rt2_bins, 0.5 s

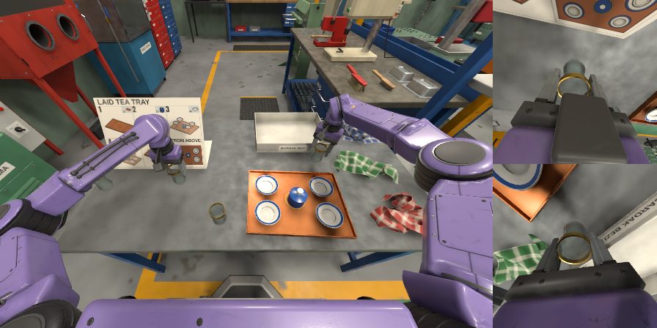R 644 -325 873, 0 0 -100, 56 83 0, 54. L 517 275 882, 0 0 -100, 0 -100 0, 54. Base. Head 0 50. Camera 128 0 1392, 64 0 -77, 0 -100 0

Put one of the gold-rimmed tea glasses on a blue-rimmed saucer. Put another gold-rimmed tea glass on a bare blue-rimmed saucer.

0 122 129 153 128 128 128 116 126 72 144 128 128 128 116 128 128 128 128 128
